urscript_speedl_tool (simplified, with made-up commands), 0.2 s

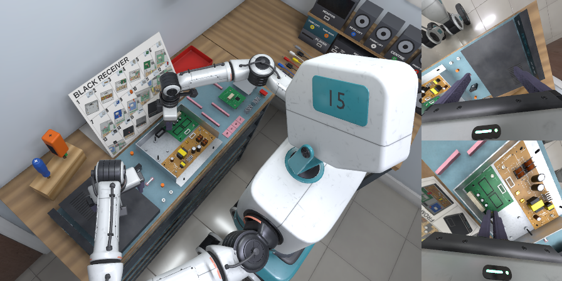R -24 1050 640, 0 100 0, 11 0 -99, 8. L -158 965 306, -5 100 7, -85 0 -52, 128. Base. Camera 1109, 12 87 48, 99 -14 0

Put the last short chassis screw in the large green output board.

right: speedl(in_tool([0.001, 0.000, 0.005, 0.00, 0.00, 0.00]), a=5)
right: rq_move(255)
left: speedl(in_tool([0.000, 0.000, 0.000, 0.00, 0.00, 0.00]), a=5)
left: rq_move(0)
set_base([0.000, 0.000, 0.00])
